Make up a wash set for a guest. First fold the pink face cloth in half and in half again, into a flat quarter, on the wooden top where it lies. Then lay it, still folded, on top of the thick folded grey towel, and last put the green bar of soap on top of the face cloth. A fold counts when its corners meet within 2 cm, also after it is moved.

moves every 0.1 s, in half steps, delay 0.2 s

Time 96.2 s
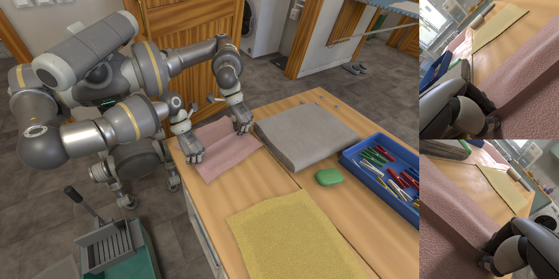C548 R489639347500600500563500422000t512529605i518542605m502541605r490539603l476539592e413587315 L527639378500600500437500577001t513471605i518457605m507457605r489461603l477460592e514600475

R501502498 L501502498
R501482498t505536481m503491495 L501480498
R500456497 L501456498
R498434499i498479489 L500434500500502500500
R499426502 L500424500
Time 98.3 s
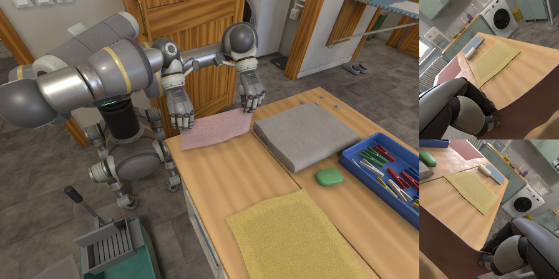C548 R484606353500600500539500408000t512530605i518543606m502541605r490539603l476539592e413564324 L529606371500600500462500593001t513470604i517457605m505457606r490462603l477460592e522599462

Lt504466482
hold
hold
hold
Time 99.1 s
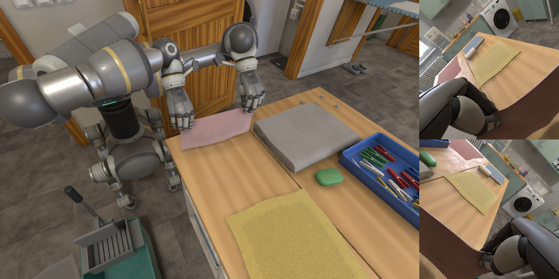C548 R484606353500600500539500408000t512530605i518543606m502541605r490539603l476539592e413564324 L529606371500600500462500593000t513470605i518457606m503458606r490462603l477460592e522599462

Lt504465481
hold
hold
R500504497 L501504498
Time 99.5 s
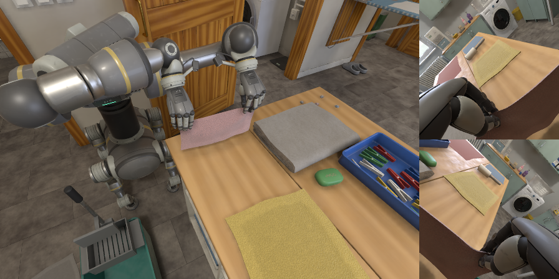C548 R484606353500600500539500408000t512530605i518543606m502541605r490539603l476539592e413564324 L529606371500600500462500593000t513470605i518457606m502459606r490462603l477460592e522599462

R507522485502502501500e497500498 L507522485502500501500
R513542470503502502500e499508494 L513542470504500501500
R517550460505500504500e498526483 L518550458506498502500
R517550452509500505500 L520552452508498503500
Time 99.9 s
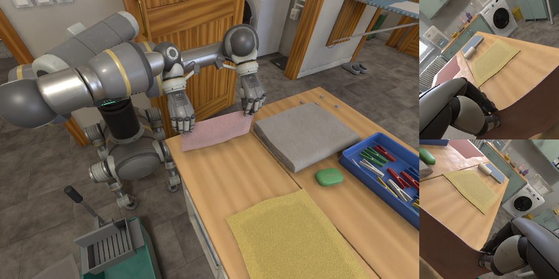C548 R486610349499600501538501407000t512530605i518543606m502541605r490539603l476539592e412565324 L530610368499600501462498593000t513470605i518457606m502459606r490462603l477460592e523599461

R518550451512500504500 L518550451510500503500
R520550449512500504500 L521550450512500504500
R521548448513500506500 L522548449513500506500
R520546449513500506500 L520546449513500506500
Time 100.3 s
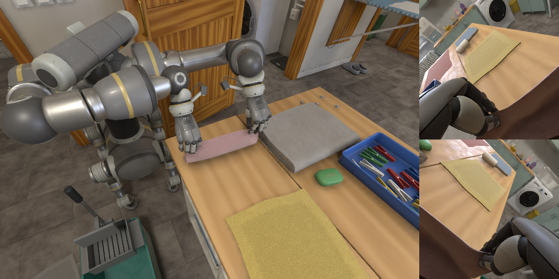C548 R490622339496600509538510408000t512530605i518543606m502541605r490539603l476539592e412573319 L535622358496600509462490592000t513470605i518457606m502459606r490462603l477460592e527597451

R518544451512500504500 L520544452513500506500
R518542451512500504500 L520544452512500504500e513508439
R517540452510500503500 L519540454510500503500e510512442
R515536458509500502500 L517536460509500502500
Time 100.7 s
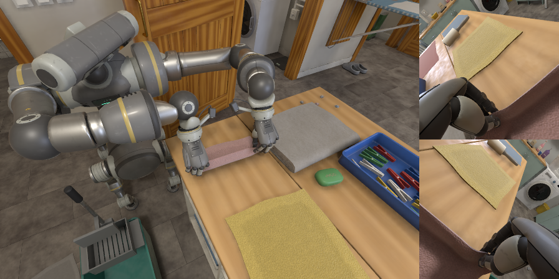C548 R493630330492598517537519409000t512530605i518542606m502541605r490539603l476539592e413580317 L538630348492598518462480591000t513470605i518457606m503459605r490462603l477460592e530597441

R509522476 L510520477
L505506494500500500500
R499500502499500502500 L502500501i497520490
R500500500
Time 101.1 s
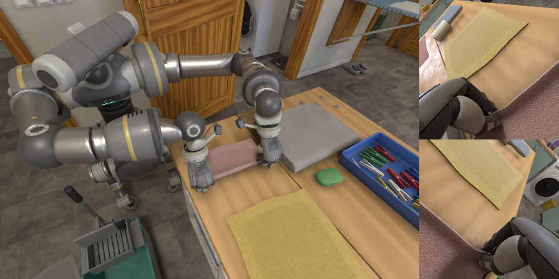C548 R496636323491597523537524410000t512530605i518543606m502541605r490539603l476539592e413586316 L541636342491597523463475590000t513470605i518457606m502459606r490462603l477460592e532599430

hold
hold
Rt505534482i498480490m503491496l500501500 Lt504466482i497519491
Rt504523489i499490495m502498498r499506500l499506501 L500500500t502477489i498510495m501502497r499494501l498495501
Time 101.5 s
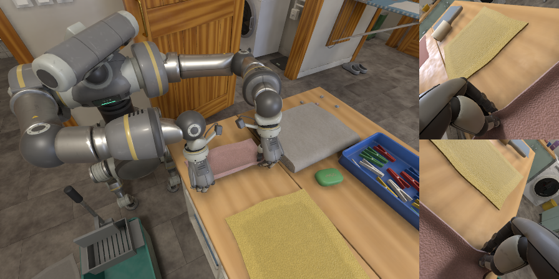C548 R496636323490597522537524410000t512530605i518543606m502541605r490539603l476539592e414586316 L541636342491597523463475590000t513470605i518457606m503459606r490462603l477460592e532599431

Rt501503497i500506499m501510500r499515501l498515501 Lt500497497i499493499m501491499r499485501l498486501
Rt501489500i500515501m502520502r499522501l500522500 Lt500511500i500485500m500486500r499478501l499481500
Rt501486500i499515500m501517500r500516500l501514499 Lt500514500i501485500m501483500r501485499l501482499
Rt500486501i499514499m501511500r501508499 Lt499514501i501487499r501492499l502490499
